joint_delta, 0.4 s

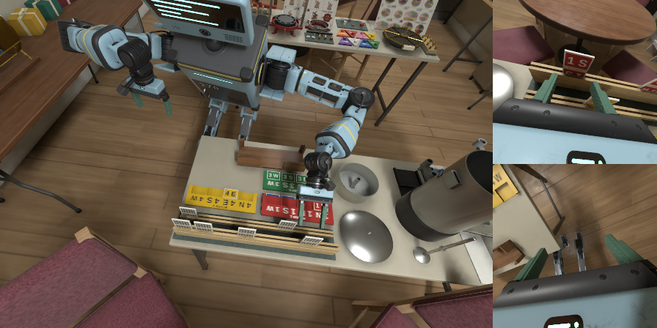R joints 150 39 -88 117 -64 96 -99, 409 -140 243, 0 0 -100, 0 -100 0, 110. L joints 135 85 -111 110 35 -40 65, 600 517 117, 84 17 -52, 20 -98 -1, 62. Torso joints 297. Base. Camera 923 343 833, -55 -12 -83, -30 95 6

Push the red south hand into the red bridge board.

R502500501499502501500500 L542495446493472520529500 T498
